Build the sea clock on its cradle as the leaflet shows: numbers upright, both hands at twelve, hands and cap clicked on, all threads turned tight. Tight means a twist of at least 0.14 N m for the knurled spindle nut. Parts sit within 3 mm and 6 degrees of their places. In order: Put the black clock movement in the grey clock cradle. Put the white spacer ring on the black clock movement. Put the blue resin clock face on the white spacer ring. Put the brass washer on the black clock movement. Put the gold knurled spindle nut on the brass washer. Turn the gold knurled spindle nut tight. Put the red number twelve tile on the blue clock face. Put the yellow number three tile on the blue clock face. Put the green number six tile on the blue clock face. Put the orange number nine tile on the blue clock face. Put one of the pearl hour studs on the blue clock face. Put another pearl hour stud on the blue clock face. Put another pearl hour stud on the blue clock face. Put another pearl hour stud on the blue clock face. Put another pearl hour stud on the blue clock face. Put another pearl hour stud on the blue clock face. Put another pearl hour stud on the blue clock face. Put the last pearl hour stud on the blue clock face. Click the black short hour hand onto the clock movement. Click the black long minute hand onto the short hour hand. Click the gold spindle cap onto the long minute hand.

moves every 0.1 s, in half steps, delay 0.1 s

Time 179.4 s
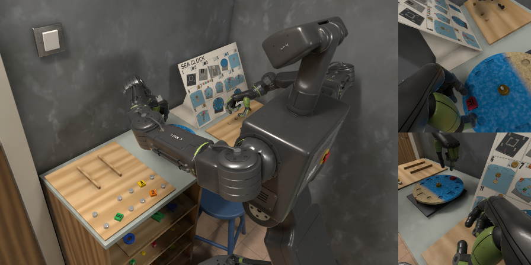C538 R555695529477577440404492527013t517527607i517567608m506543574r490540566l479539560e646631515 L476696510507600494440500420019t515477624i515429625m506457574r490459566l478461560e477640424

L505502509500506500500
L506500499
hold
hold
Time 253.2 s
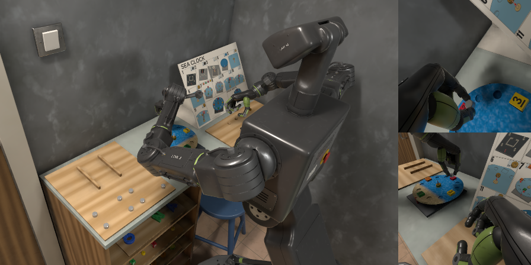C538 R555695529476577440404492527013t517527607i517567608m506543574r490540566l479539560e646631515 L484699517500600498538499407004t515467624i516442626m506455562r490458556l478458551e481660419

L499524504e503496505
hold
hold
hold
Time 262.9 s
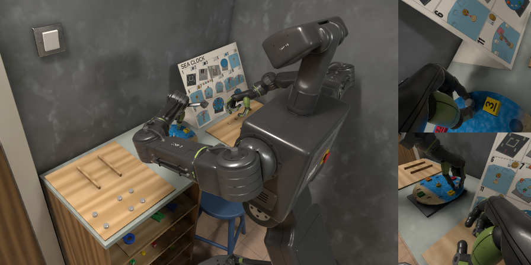C538 R555695529476577440404492527013t517527607i517567608m506543574r490540566l479539560e646631515 L493706520500600503513503401003t515465624i516440625m507455563r490457556l478458551e477651420

hold
Lt501493498i500507498
Lt500501500i500501500
Lt500502500i500498500
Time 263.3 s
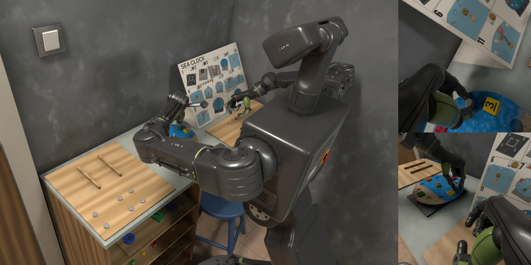C538 R555695529476577440404492527013t517527607i517567608m506543574r490540566l479539560e646631515 L493706520500600503513503401003t515465624i516440626m507455563r490457556l478458551e477651420

Lt500504500i500496500
Lt500509500i500493499m500500502r500501502l500501501
Lt500510500i500493499m500502506r500504504l501502505
Lt500510500i500497500m500501506r500501505l500501504
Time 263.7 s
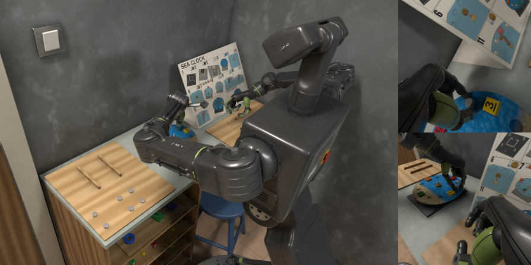C538 R555695529476577440404492527013t517527607i517567608m506543574r490540566l479539560e646631515 L493706520500600503513503401008t515468624i516435626m507455563r490457556l478458551e477651420

Lt500508500i499500500m499500506r500501503l501502504
Lm499500506r500499504l500501504
L501498498m500501504l501501504
L500486497t500502501m500500503r500499503
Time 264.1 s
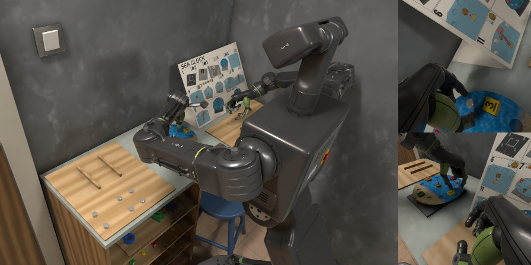C538 R555695529476577440404492527013t517527607i517567608m506543574r490540566l479539560e646631515 L493706520500600503513503401017t515476624i515432625m506456571r490459561l479461556e477651420

L499466494r500500502
L492452478t500497500l500500501
L481452451500498500500t500496500m500500501r500501501
L470464426500496500500r500501501e446482443
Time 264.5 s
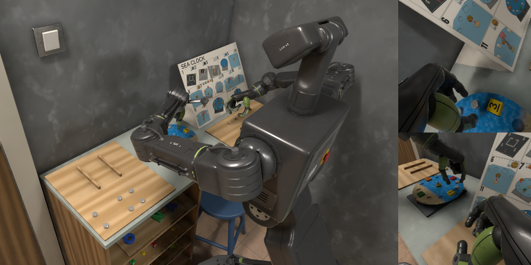C538 R555695529476577440404492527013t517527607i517567608m506543574r490540566l479539560e646631515 L493701518500600503513503401019t515478624i515432625m506456574r490459565l479461559e474649418

L464478411500496500500t500498500e445490429
L461492403497494500500e451500421
L461502403496494499500e459504417
L462504404498494499500e464502414
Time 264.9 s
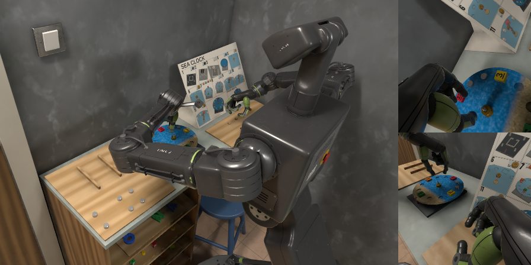C538 R555695529476577440404492527013t517527607i517567608m506543574r490540566l479539560e646631515 L485696501500600503517503401015t515475624i515432625m506457574r490460566l479461560e462647403

L462506404498494499500
L463508403498494499500
L462508404498494499500
L462508404497494500500
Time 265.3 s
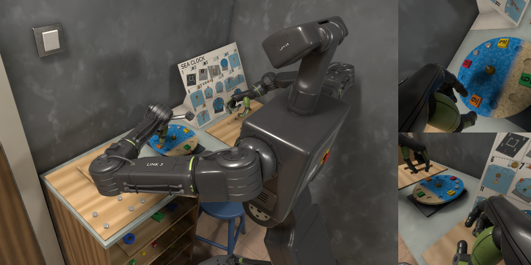C538 R555695529476577440404492527013t517527607i517567608m506543574r490540566l479539560e646632515 L477697480500600502521502402015t515475624i515432625m506457574r490460566l479461560e455648383

L462508404497494500500
L462508404498494499500e496482407
L462510404498494499500
L461508406498494499500
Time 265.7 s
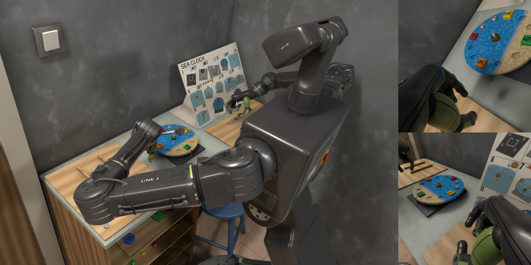C538 R555695529476577440404492527013t517527607i517567608m506543574r490540566l479539560e646632515 L468699460500600501526501403015t515475624i515432625m506457574r490460566l479461560e453646361

L462508404498494499500
L466512412
L471522425
L479532447
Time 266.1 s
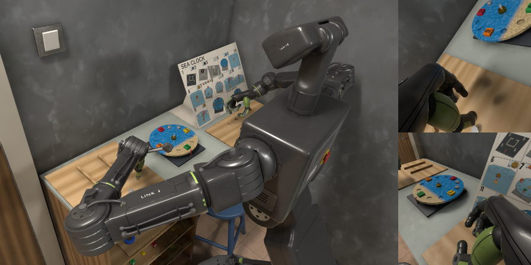C538 R555695529476577440404492527013t517527607i517567608m506543574r490540566l479539560e646632515 L460702440500600501530501404015t515475624i515432625m506457574r490460566l479461560e457642341

L488540470
L496532489
L500514497
hold
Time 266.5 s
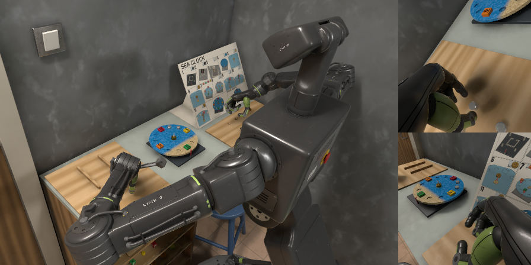C538 R555695529476577440404492527013t517527607i517567608m506543574r490540566l479539560e646632515 L457709432501600500530500404015t515475624i515432625m506457574r490460566l479461560e459642335

hold
hold
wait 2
Le507518495
Le514534493
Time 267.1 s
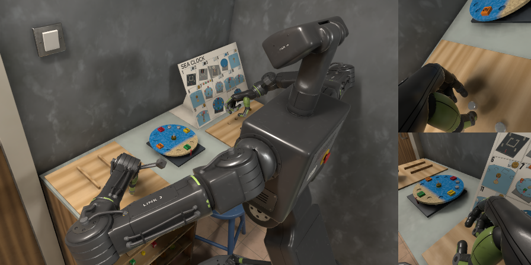C538 R555695529477577440404492527013t517527607i517567608m506543574r490540566l479539560e646632515 L457710432500600500529500404015t515475624i515432625m506457574r490460566l479461560e459642335

Le516538493
Le517536496
L498498499e518538497
Le520542498
